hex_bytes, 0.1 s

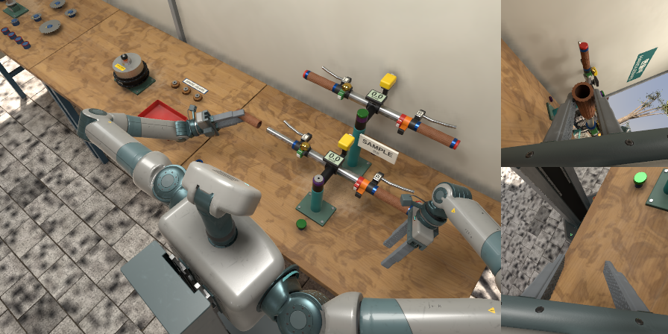R 297 1108 443, -47 86 -19, 31 36 88, 71. L -132 1109 1014, 98 -19 7, -17 -97 -20, 32. Base. Camera 1279, -8 82 57, 100 9 0

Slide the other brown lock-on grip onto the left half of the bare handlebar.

8008008008008008007187B67FD850800800800FF8800800800
